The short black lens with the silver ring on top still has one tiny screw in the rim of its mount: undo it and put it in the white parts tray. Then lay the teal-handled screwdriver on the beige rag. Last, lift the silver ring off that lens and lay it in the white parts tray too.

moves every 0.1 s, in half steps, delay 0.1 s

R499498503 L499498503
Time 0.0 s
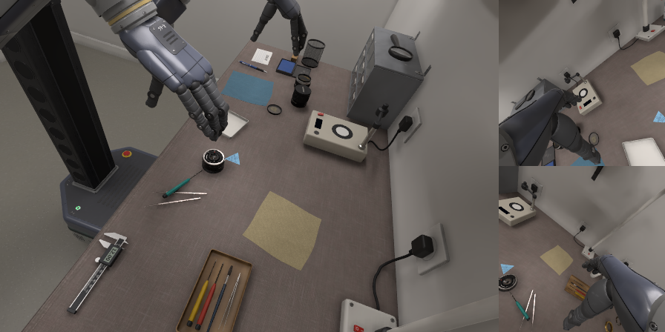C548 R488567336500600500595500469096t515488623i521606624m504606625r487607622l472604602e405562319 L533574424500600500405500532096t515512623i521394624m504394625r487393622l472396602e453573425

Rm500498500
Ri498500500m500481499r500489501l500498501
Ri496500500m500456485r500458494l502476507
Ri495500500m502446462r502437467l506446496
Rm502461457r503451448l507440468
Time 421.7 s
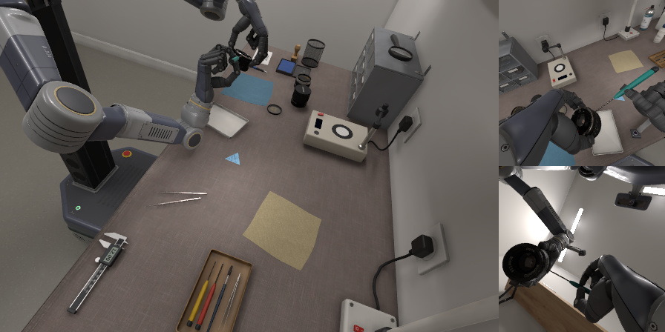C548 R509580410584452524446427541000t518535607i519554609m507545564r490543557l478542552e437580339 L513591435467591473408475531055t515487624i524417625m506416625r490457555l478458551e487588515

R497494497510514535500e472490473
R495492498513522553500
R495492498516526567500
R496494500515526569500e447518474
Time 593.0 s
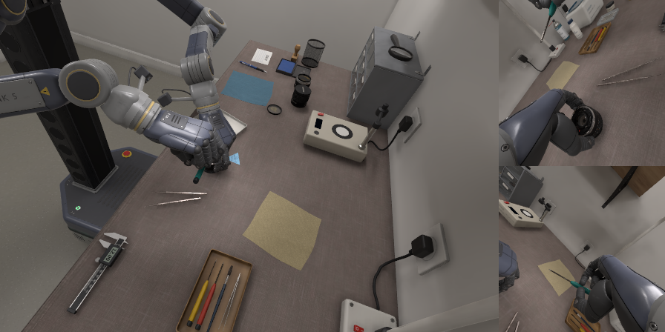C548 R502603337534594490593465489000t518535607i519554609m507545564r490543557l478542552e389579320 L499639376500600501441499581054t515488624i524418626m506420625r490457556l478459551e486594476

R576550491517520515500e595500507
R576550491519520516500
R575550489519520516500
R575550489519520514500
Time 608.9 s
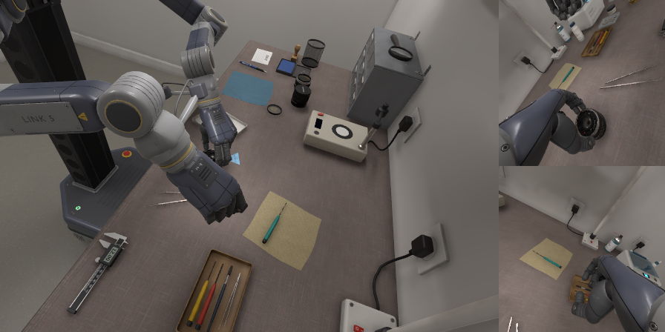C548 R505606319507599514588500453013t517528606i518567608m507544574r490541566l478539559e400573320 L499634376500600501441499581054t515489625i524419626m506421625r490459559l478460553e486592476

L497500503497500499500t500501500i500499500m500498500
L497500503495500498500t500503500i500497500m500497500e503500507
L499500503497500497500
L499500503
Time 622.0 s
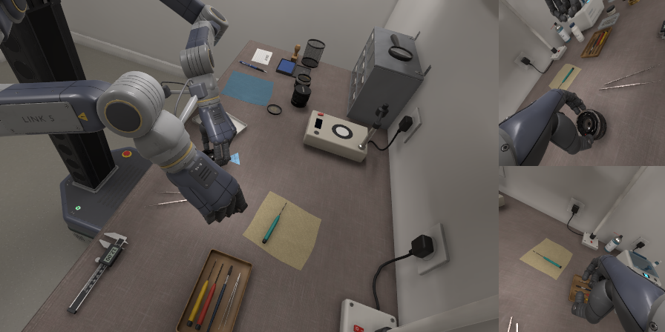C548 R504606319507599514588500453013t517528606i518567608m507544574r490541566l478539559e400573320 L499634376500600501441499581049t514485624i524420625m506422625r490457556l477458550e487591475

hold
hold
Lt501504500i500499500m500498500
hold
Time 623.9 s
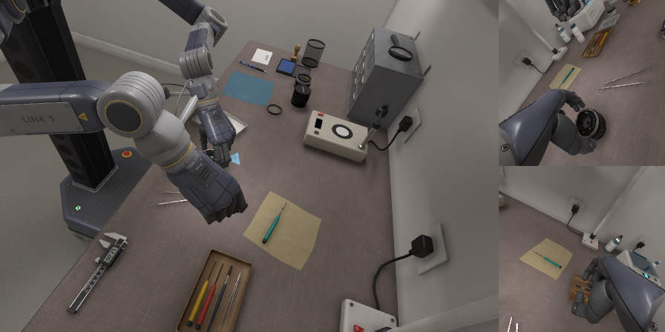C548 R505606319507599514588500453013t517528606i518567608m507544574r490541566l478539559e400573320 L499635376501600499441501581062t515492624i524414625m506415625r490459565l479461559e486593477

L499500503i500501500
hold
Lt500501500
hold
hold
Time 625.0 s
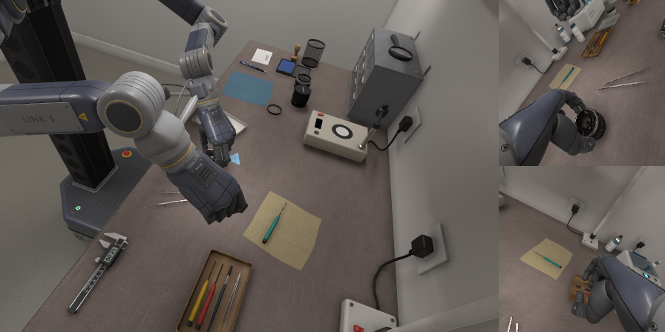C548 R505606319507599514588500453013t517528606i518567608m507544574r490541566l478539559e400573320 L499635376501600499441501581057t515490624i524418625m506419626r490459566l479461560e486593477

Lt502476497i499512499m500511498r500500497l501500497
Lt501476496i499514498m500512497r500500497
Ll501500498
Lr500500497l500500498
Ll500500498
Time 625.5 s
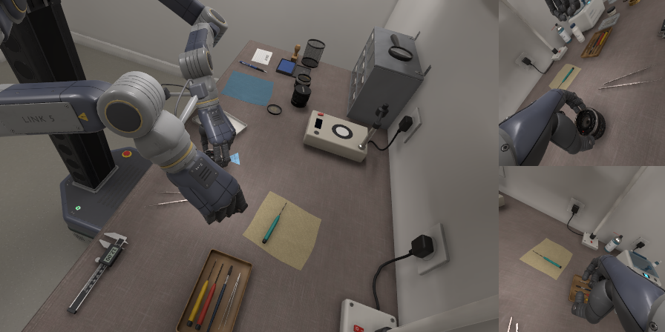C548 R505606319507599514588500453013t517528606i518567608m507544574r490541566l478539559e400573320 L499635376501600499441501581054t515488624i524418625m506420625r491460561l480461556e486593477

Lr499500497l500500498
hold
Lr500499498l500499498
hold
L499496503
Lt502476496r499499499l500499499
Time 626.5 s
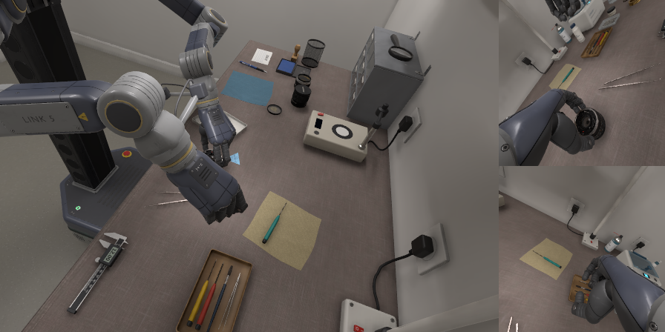C548 R505606319507599514588500453013t517528606i518567608m507544574r490541566l478539559e400573320 L499635376501600499441501581054t515488624i524418625m506420625r490458557l478459552e486593477

hold
Lt502477496i499512499m500510498r500499499
Lt502479497i499511499m500509498
Lt502480497
Lt502481497i499510499
Lm500508498
Lt501482498m500508499
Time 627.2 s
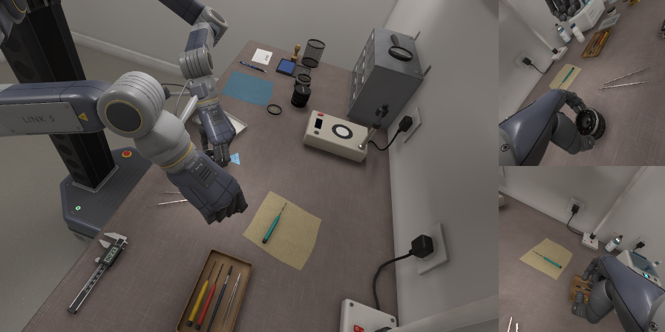C548 R505606319507599514588500453013t517528606i518567608m507544574r490541566l478539559e400573320 L499635376501600499441501581054t515488624i524418625m506420625r490457556l478459551e486593477

hold
hold
Lt501484498i499509499m500507498
Li499508499
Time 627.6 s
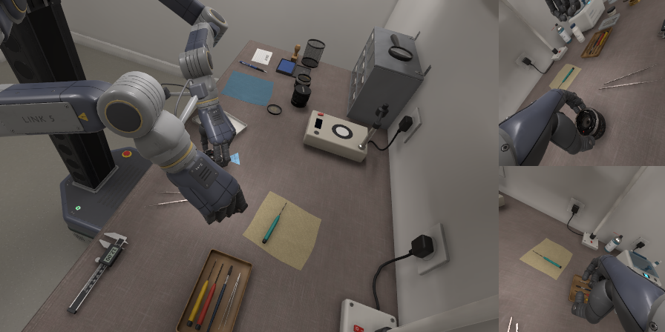C548 R505606319507599514588500453013t517528606i518567608m507544574r490541566l478539559e400573320 L499635376501600499441501581054t515488624i524418625m506420625r490457556l478459551e486593477

Lt501485499m500506499
hold
Lt501486499i499507500
hold
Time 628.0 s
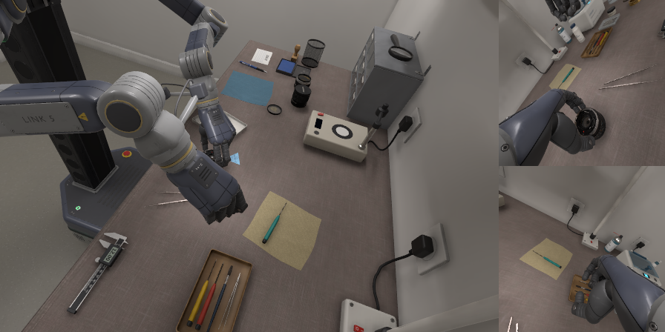C548 R505606319507599514588500453013t517528606i518567608m507544574r490541566l478539559e400573320 L499635376501600499441501581055t515488625i524418625m506419625r490457556l478459551e486593477

hold
L497496503
hold
L499496503
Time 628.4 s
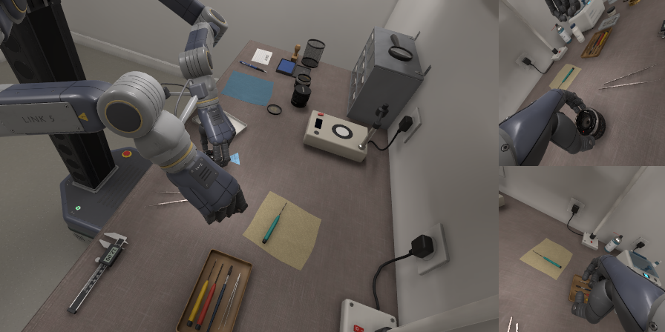C548 R505606319507599514588500453013t517528606i518567608m507544574r490541566l478539559e400573320 L499635376501600499441501581055t515488625i524418626m506419625r490457556l478459551e486593477

hold
hold
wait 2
Lt500493500i499504500m500503500
L498500501t500501500i500501500m500501500
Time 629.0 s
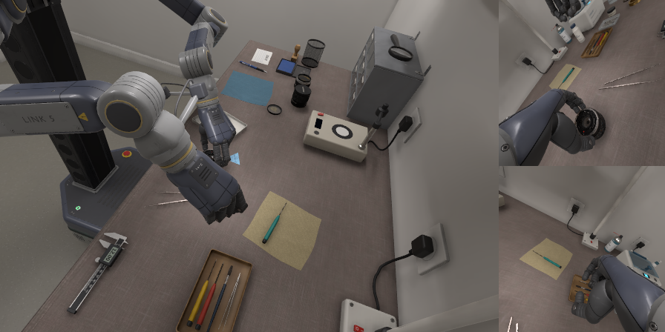C548 R505606319507599514588500453013t517528606i518567608m507544574r490541566l478539559e400573320 L499635376501600499441501581055t515489625i524418626m506419626r490457556l478459551e486593477

Lt500501500i500499500m500499500
L499500503t500501500i500498500m500499500
Lt500501500i500497500m500498500
Li500498500m500498500
Li500499500
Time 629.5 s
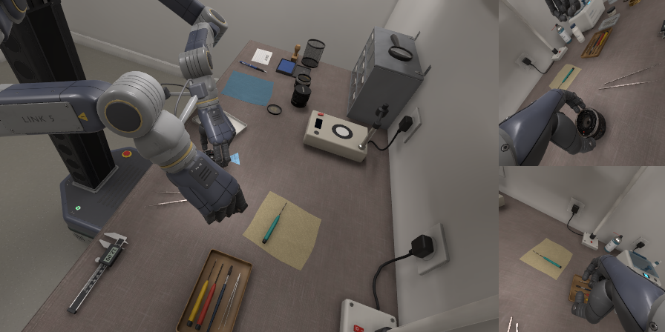C548 R505606319507599514588500453013t517528606i518567608m507544574r490541566l478539559e400573320 L499635376501600499441501581061t515491625i524415626m506416626r490457556l478459551e486593477

L499498503i500501500r500501502l500501502
Lm500499500r500503503l500501504
Lt500499500r500502506l500501503
Lr500501503l501501505
Lr500500502
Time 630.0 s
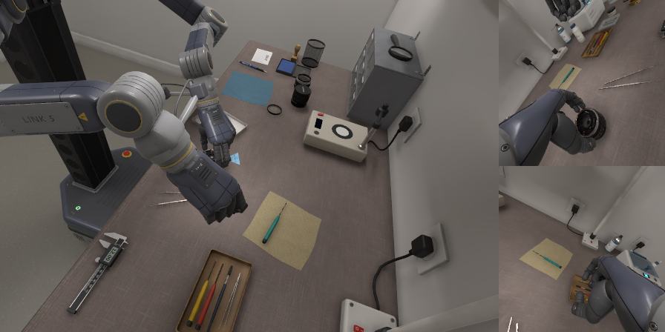C548 R505606319507599514588500453013t517528606i518567608m507544574r490541566l478539559e400573320 L499635376501600499441501581060t515491625i524416626m506416626r490460561l478460556e486593477

Lr500500502l501501503
hold
Lt500497500i500503500m500505500r500500504l500500502
Lt500496500i500504500
Li500505500m500505500
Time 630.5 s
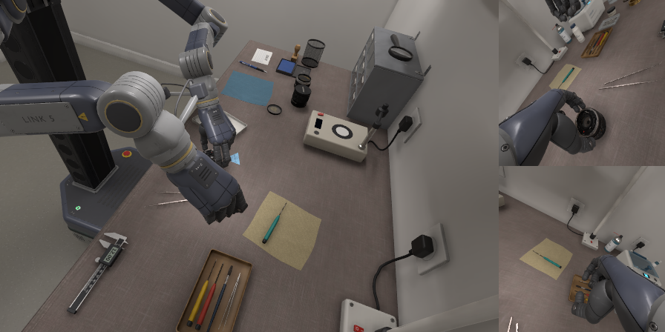C548 R505606319507599514588500453013t517528606i518567608m507544574r490541566l478539559e400573320 L499635376501600499441501581058t515490625i524417626m506418626r490460565l479461559e486593477

Lt500498500i500501500m500501500
Lt500491499i499503499m500504498r500500498l500500498
Lt501484498i499506499m500507498r500500497l501500497
Lt501482498i499508499m500508498r500500497
Lt501482498i499510500m500510499r500500497l501499497
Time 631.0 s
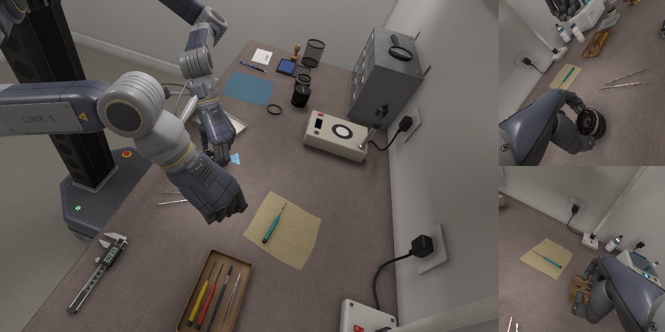C548 R505606319507599514588500453013t517528606i518567608m507544574r490541566l478539559e400573320 L499635376501600499441501581054t515488624i524418625m506420625r490460563l479461557e486593477

Li499510499m500510498r500500497
Lr500500497l500500498
Lt501482498r500500497l500500498
hold
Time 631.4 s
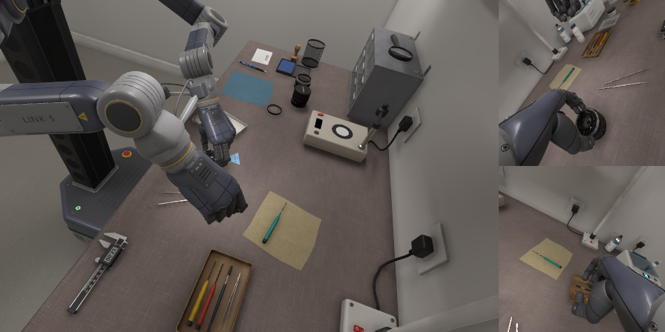C548 R505606319507599514588500453013t517528606i518567608m507544574r490541566l478539559e400573320 L499635376501600499441501581054t515488624i524419625m506421625r490460559l479460554e486593477

Lr500499498l500499498
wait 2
L499498503r499499499l500499498
hold
L499496503
Lr500499499
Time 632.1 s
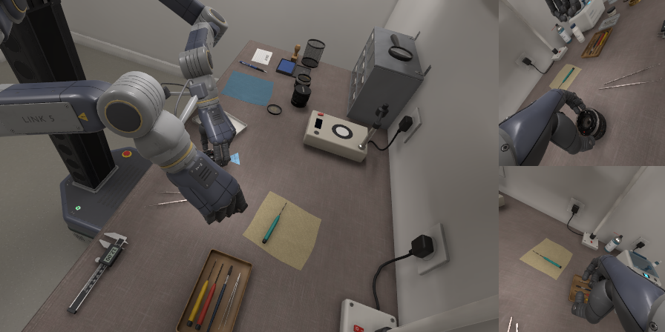C548 R505606319507599514588500453013t517528606i518567608m507544574r490541566l478539559e400573320 L499635376501600499441501581054t515488624i524419625m506421625r490458557l478458551e486593477

L499496503t501484498i499508500m500507499
Lt501493499i500503500m500503500r500499500l500500501
Lt501496500i500503500m500505500r500500502l501501502
Lt501496500i500503500m500506499r500501503l501501503
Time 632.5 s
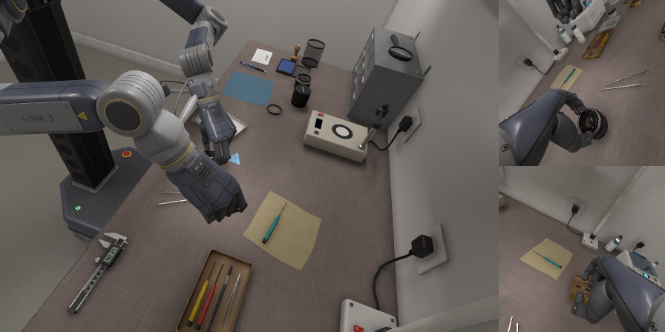C548 R504606319507599514588500453013t517528606i518567608m507544574r490541566l478539559e400573320 L499633376501600499441502581041t515480624i523424625m506423625r490457556l478458551e487592477

Lt500495500
L497506503t500494499i500503500m500506499
Lt501492499i500504500m500507499
Lt501491498r500500499l500500499
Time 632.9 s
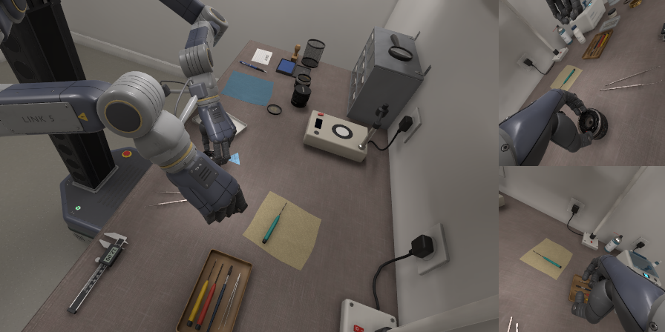C548 R504606319507599514588500453013t517528606i518567608m507544574r490541566l478539559e400573320 L499633376501600499441502581039t515479624i523426625m506425625r490458559l479459554e487592477

Lt500498500i500501500m500504499
L497506503t500497500m500504499
L497504503t500496500i500502500m500505499
L497502503r500499499l500499499
L499500503i500501500r500499498
L499498503t500497500m500504499
Lt500498500
Lt500501500i500499500m500502499r500500501
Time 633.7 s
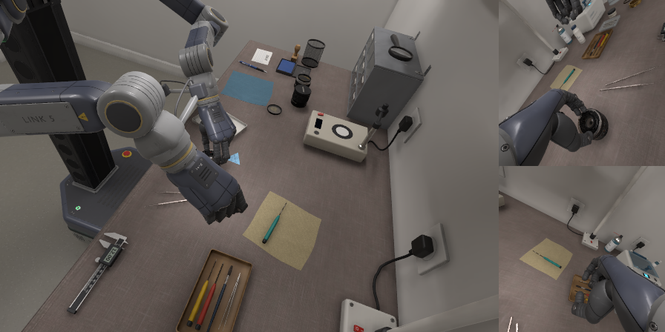C548 R505606319507599514588500453013t517528606i518567608m507544574r490541566l478539559e400573320 L499633376501600499441501581039t515480624i524426625m506425626r490458557l478458552e487592476

Ll501501501
Lr500501502l501501502
Lr500501502
L499498503l500500502
Lr500500501
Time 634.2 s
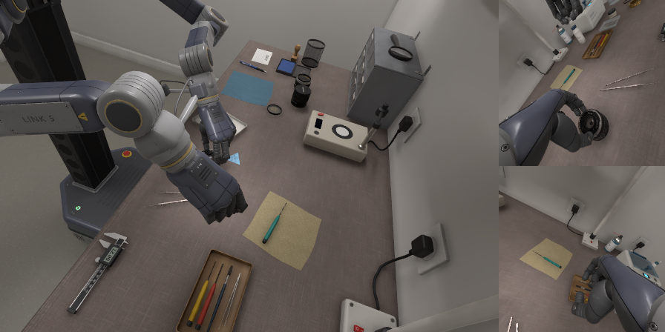C548 R505606319507599514588500453013t517528606i518567608m507544574r490541566l478539559e400573320 L499633376501600499441501581040t515481624i524425625m506426625r490458560l478459555e487592476

hold
Lt500499500
Lt500498500l501500500
Lr500500499l501500499
hold
L499498503
Lt500499500
L499496503t500500499
Lt500497500i500503500m500504500r500500501l500500501
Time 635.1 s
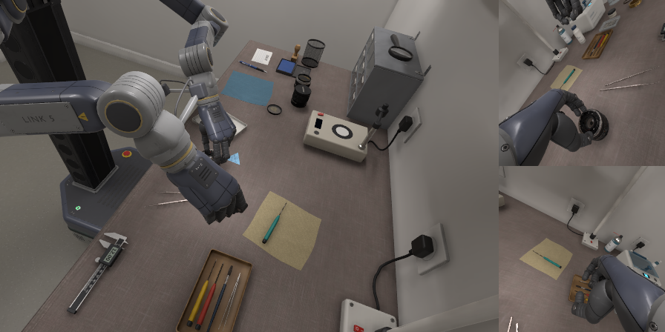C548 R505606319507599514588500453013t517528606i518567608m507544574r490541566l478539559e400573320 L499633376501600499441501581039t515480624i524425625m506427625r490458559l479459554e487592476

L499496503t500497500
L499496503
Lt500497500i500503500m500503500
Lt500496500i500505500m500504501r500501506l500502505
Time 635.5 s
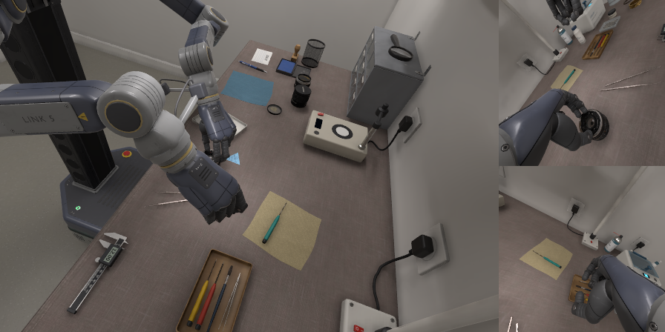C548 R505606319507599514588500453013t517528606i518567608m507544574r490541566l478539559e400573320 L499632376501600499441501581033t515477624i524428625m506431625r490458560l478459555e487592476

Li500505500
Lt500496500i500505500m500504500
Lt500496500i500505500m500506500
Lt500496500i500505500
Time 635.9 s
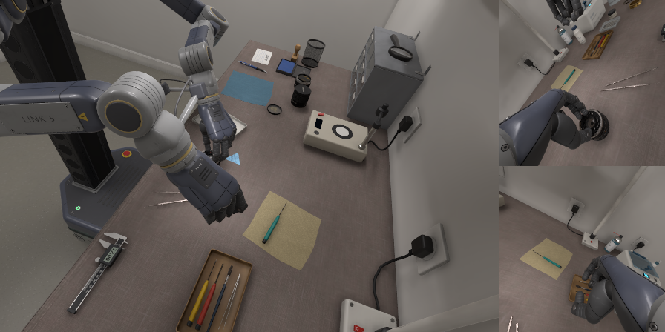C548 R505606319507599514588500453013t517528606i518567608m507544574r490541566l478539559e400573320 L499632376501600499441501581023t515473624i524435625m506436625r490459566l478461560e487592476

Lt500496500i500505500m500505500
Lt500496500i500505500m500506500
Lt500496500i500505500m500505500
Lt499496500i500506500
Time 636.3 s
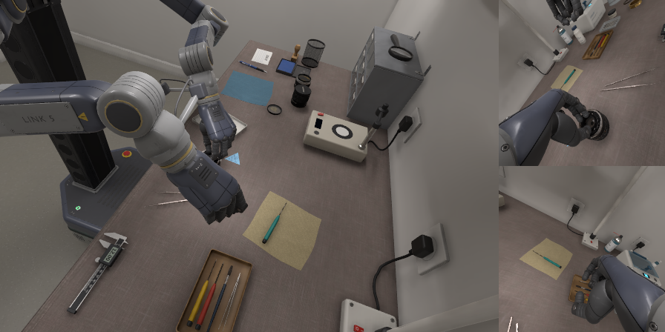C548 R505606319507599514588500453013t517528606i518567608m507544574r490541566l478539559e400573320 L499632376501600499441501581011t516468624i524441626m506443626r490459566l478461560e487592476

Lt500499500i500501500
Lt500498499i500501499m500501499
L499498503t500502500i500495500m500495500
Lt500500499i500497500m500495500
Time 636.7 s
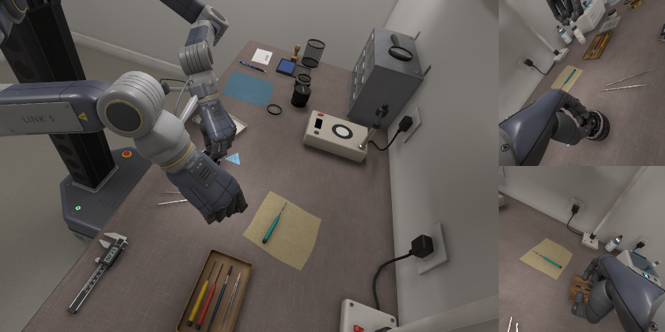C548 R505606319507599514588500453013t517528606i518567608m507544574r490541566l478539559e400573320 L499632376501600499441501581010t515468625i524442626m506445625r490459566l478461560e487592476

Lt500509500i500488500m500486500
Lt500517500i500482500m500480500
Lt500522500i500478499m500477500
hold
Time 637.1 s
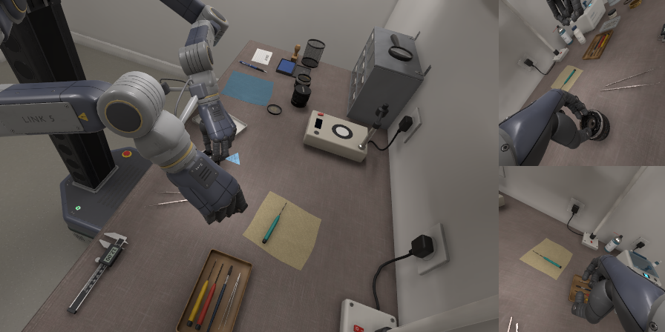C548 R505606319507599514588500453013t517528606i518567608m507544574r490541566l478539559e400573320 L499632376501600499441501581040t515480625i524426626m506426626r490459566l478461560e487592476

Lt500508500
hold
hold
Lt500501500i500499501m500499500
hold
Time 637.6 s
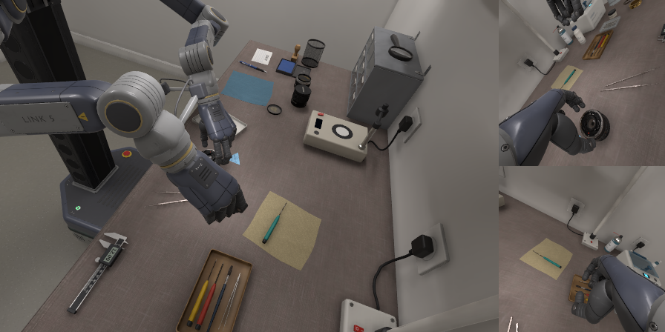C548 R505606319507599514588500453013t517528606i518567608m507544574r490541566l478539559e400573320 L499632376501600499441501581064t515493625i524414626m506414625r490459566l478461560e487592476

hold
L494504500
L491510499i500499500
L494512500t500495500i499501500m500503500r500500499l501499499
L496510501t500499500m500501500r500501500l501500500
L499506503t500496500i500501500m500502500
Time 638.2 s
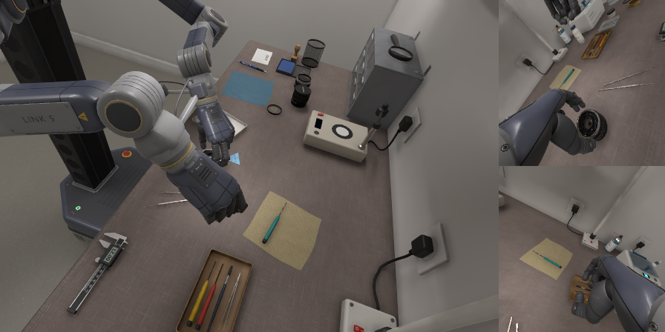C548 R505606319507599514588500453013t517528606i518567608m507544574r490541566l478539559e400573320 L498634376501600499441501581061t515491625i524414626m506415625r490459566l479461559e486593476

L499504503t500501500m500499500r500500501
hold
L498502501t500502500
hold
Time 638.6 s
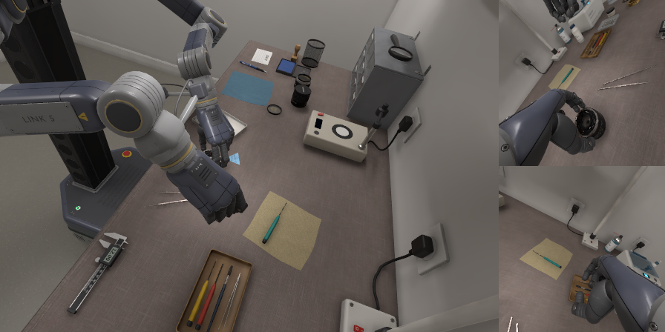C548 R505606319507599514588500453013t517528606i518567608m507544574r490541566l478539559e400573320 L498635376501600499441501581061t515491625i524414626m506415625r490460566l479461560e486593476

hold
hold
L499496503i500498500
L498496501t500495500i500500499m500503500r500500499l500499499
Lt500499500i500502500m500501500l500499500
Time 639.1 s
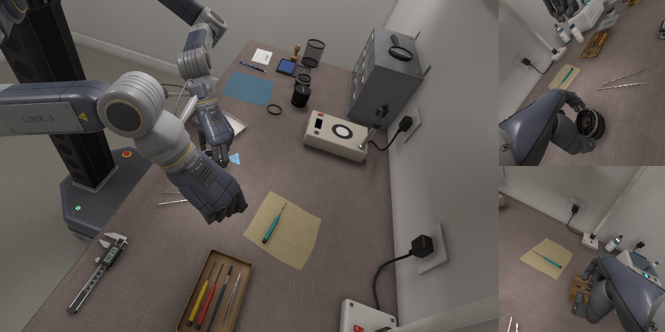C548 R505606319507599514588500453013t517528606i518567608m507544574r490541566l478539559e400573320 L498635375501600499441501581061t515491625i524414626m506415625r490460566l479461559e486593476

Lt500497500i499500500m500502500
Lt500501500i500502500m501500500
hold
hold
Ll500501500
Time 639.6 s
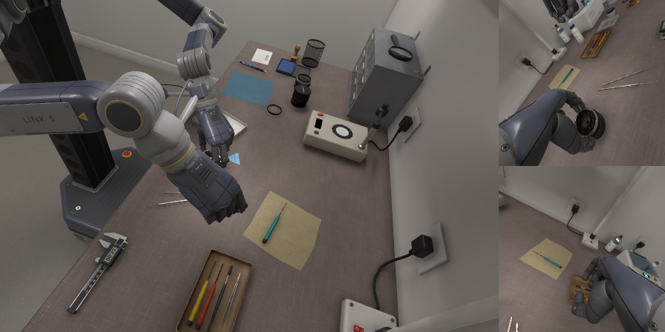C548 R505606319507599514588500453013t517528606i518567608m507544574r490541566l478539559e400573320 L498635375501600499441501581059t515490625i524416625m507416626r490460566l479460559e486593476

Lm499500500
hold
hold
L499500503
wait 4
Lt500496500i500505500m500505500
hold
Lt500501500i500499500m500505500
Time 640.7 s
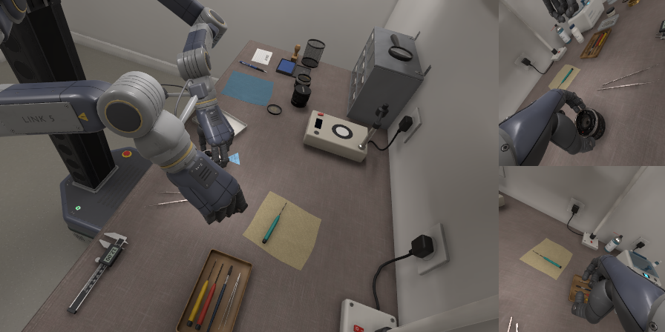C548 R505606319507599514588500453013t517528606i518567608m507544574r490541566l478539559e400573320 L498635375501600499441501581057t515490625i524418626m506419626r490460566l479461560e486593476

Lt501492500i499503500m500503499
Lt502477497i499510499m500509498r500499498l500499498
Lt503463492i499517498m500515496r500500497l501500497
Lt503462490i499519497m500517495l501500497
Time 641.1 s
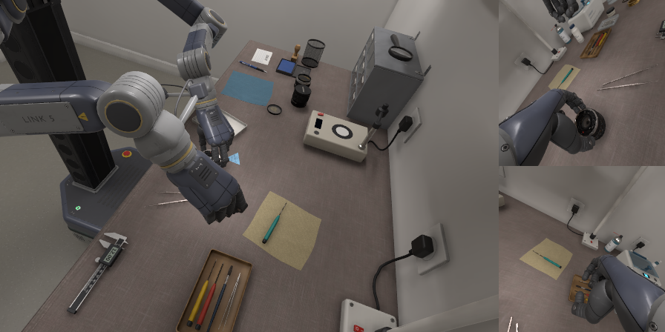C548 R505606319507599514588500453013t517528606i518567608m507544574r490541566l478539559e400573320 L498635375501600499441501581054t515488625i524418625m506420625r490459564l479461558e486593476

Lt503462489i498521496m500520494r500500497l501499497
Lt503462490l501500498
Lr499500497l500500498
Lr499500497l500500498
hold
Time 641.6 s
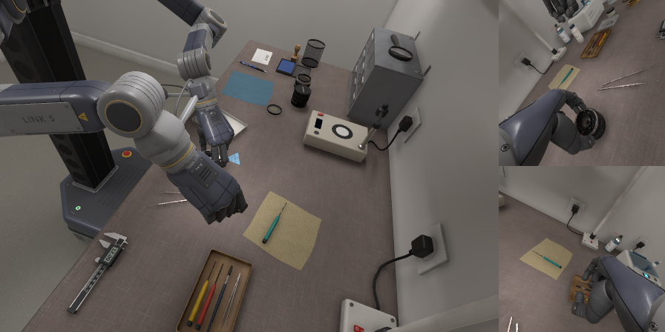C548 R505606319507599514588500453013t517528606i518567608m507544574r490541566l478539559e400573320 L498635375501600499441501581053t515488625i524419625m506420625r490460559l479460554e486593476

Lm500519495r500499497l500499498
hold
L499496503
Lr500499499l500499499
L499494503
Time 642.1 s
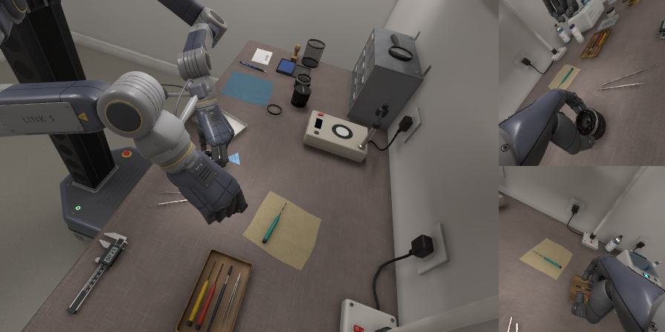C548 R505606319507599514588500453013t517528606i518567608m507544574r490541566l478539559e400573320 L498635375501600499441501581053t515488625i524419625m506420625r490459557l479459552e486593476

hold
Lr500498499
hold
hold
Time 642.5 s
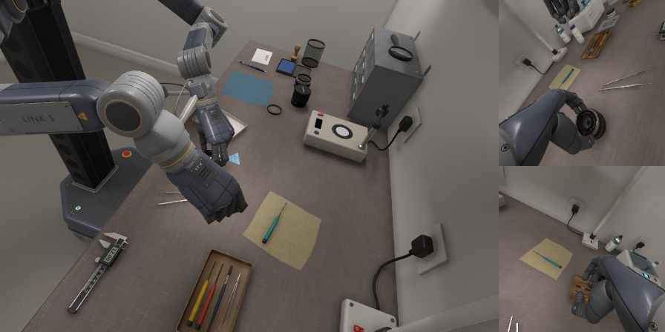C548 R504606319507599514588500453013t517528606i518567608m507544574r490541566l478539559e400573320 L498634375501600499441501581051t515487624i524420625m506421625r490457556l478459551e486593476

Lt501480497i499510499m500509498r499500500
Lt501500500i500500501m500501500r500501500
Lt500501500i500499500m500499500
Lt500502500i500498500m500498500
L497502503t500502500i500498500m500498500
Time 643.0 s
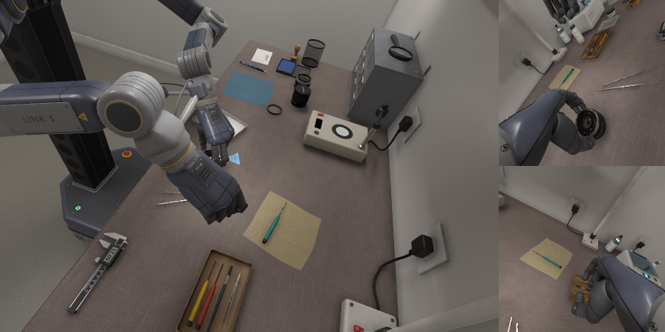C548 R505606319507599514588500453013t517528606i518567608m507544574r490541566l478539559e400573320 L498634375501600499441501581056t515490624i525418626m506419625r490458556l478459551e486593476

Li500499500
Lt500503500i500497500m500497500
hold
Lt500504500i499497500m500497500r500501502l500500503
Lt500501500i499500500r500502506l500501503
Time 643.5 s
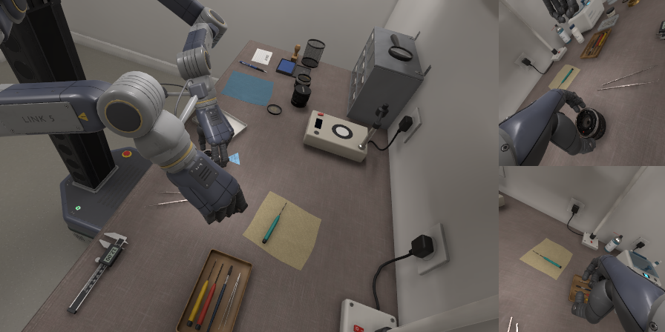C548 R505606319507599514588500453013t517528606i518567608m507544574r490541566l478539559e400573320 L498635375501600499441501581063t515493624i525414626m506415625r490458556l478459551e486593476

Lr500501505l501502506
Lt500498500
Lr500500502l500500503
Lr500500502l500500502
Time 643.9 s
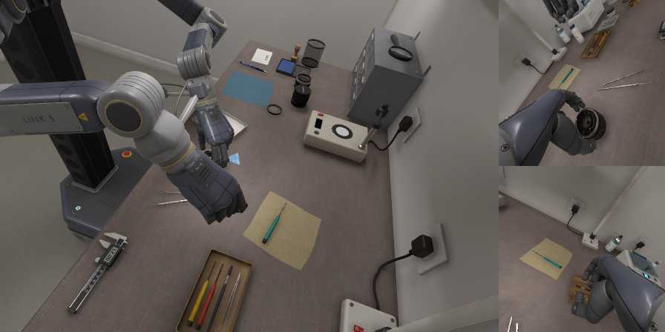C548 R505606319507599514588500453013t517528606i518567608m507544574r490541566l478539559e400573320 L498635375501600499441501581064t515493624i524414626m506414625r490459562l479461558e486593476

Lr500500502
L499496503t500501500i500498500m500498500r500500502
L499492503r500500502l500500501
L499484503i500499500
L499476503r500500502
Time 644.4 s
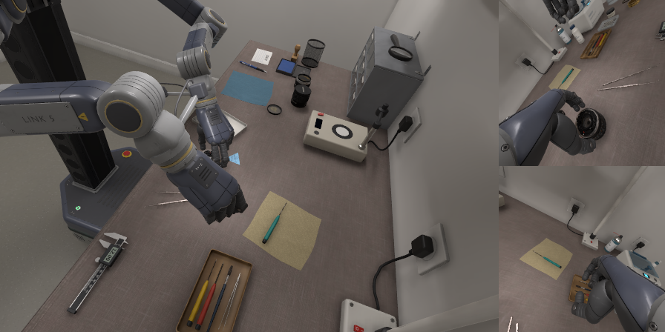C548 R505606319507599514588500453013t517528606i518567608m507544574r490541566l478539559e400573320 L498634375501600499441501581066t515493624i524413626m506413625r490459565l478461559e486593476

L499470503
L498470501
L499476503
L499482503
